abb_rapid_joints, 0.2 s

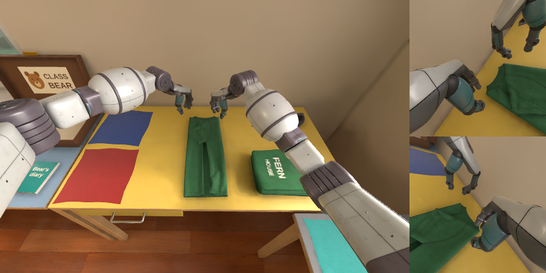R joints 71 19 -37 77 41 -70 0, 888 -71 848, -2 1 -100, 86 51 -1, 34, tips 21 31 153, 30 85 154, 6 85 154. L joints 98 30 -86 67 76 -43 6, 931 110 841, -1 -1 -100, -84 54 0, 35, tips 21 -30 153, 30 -85 155, 6 -86 155. Torso joints 466. Base. Head 0 48. Camera 202 0 1424, 67 0 -74, 0 -100 0
T_ROB_R: MoveAbsJ [71.1,19.1,-37.4,76.7,41.1,-69.7,0.0], vmax, fine, tool0;
T_ROB_R: g_MoveTo 34.1;
T_ROB_R: Set_thumb [21.0,30.6,153.3];
T_ROB_R: Set_index [29.6,85.2,154.5];
T_ROB_R: Set_middle [6.0,85.1,154.4];
T_ROB_L: MoveAbsJ [97.6,30.4,-85.9,66.5,75.7,-43.1,5.6], vmax, fine, tool0;
T_ROB_L: g_MoveTo 34.5;
T_ROB_L: Set_thumb [21.2,-30.5,153.4];
T_ROB_L: Set_index [29.9,-85.3,154.9];
T_ROB_L: Set_middle [5.5,-85.5,154.9];
Set_torso [465.9];
Set_base [0.0,0.0,0.0];
Set_head [0.1,48.0];

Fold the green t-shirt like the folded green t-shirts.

T_ROB_R: MoveAbsJ [72.9,15.4,-38.0,68.3,35.5,-65.0,3.6], vmax, fine, tool0;
T_ROB_R: g_MoveTo 34.2;
T_ROB_R: Set_thumb [21.8,30.8,153.0];
T_ROB_R: Set_index [29.6,85.2,154.4];
T_ROB_R: Set_middle [6.0,85.2,154.4];
T_ROB_L: MoveAbsJ [97.5,27.7,-88.8,65.8,66.7,-41.8,20.8], vmax, fine, tool0;
T_ROB_L: g_MoveTo 34.6;
T_ROB_L: Set_thumb [21.3,-30.3,153.5];
T_ROB_L: Set_middle [5.6,-85.6,154.8];
Set_base [0.1,0.0,0.0];
Set_head [0.2,48.0];
